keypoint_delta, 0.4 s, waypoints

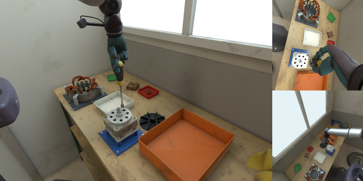R -86 244 566, 16 88 -44, -18 46 87, 31, tips 15 23 124, 24 67 125, 6 72 125, -10 42 56, -22 41 51. Base. Camera 1360, -3 51 86, 100 5 0

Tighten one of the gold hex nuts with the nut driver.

R562500487345506551416493500t501515496i499493498m500490497r500501500l500500500 B500500500
